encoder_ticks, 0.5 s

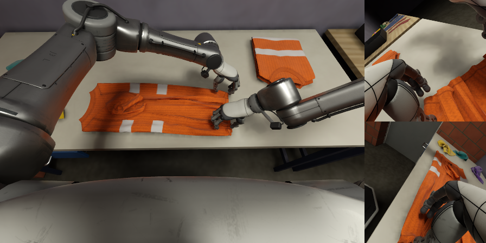R joints 83 72 -132 135 15 -9 41, 393 -177 871, 0 2 -100, 10 99 2, 44, tips 14 21 134, 25 81 136, 7 81 136, -11 81 132. L joints 85 17 -93 84 99 -33 -19, 573 -193 874, -1 -1 -100, 9 100 -1, 44, tips 14 -21 134, 25 -81 135, 7 -81 136, -11 -81 132. Torso joints 750. Base. Head 0 62. Camera 121 -3 1429, 46 0 -89, 0 -100 0
2994,2870,552,3585,2217,1946,2510,44,14,21,134,25,81,136,7,81,136,-11,81,132,3010,2237,989,3004,3170,1676,1835,44,14,-21,134,25,-81,135,7,-81,136,-11,-81,132,750,0,0,2048,2047,2754

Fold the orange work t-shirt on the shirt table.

2991,2870,553,3584,2216,1947,2509,45,14,20,134,25,81,135,7,81,136,-11,81,132,3003,2236,996,2999,3174,1675,1819,44,14,-21,134,25,-80,135,7,-81,135,-11,-81,132,750,0,0,2048,2047,2754
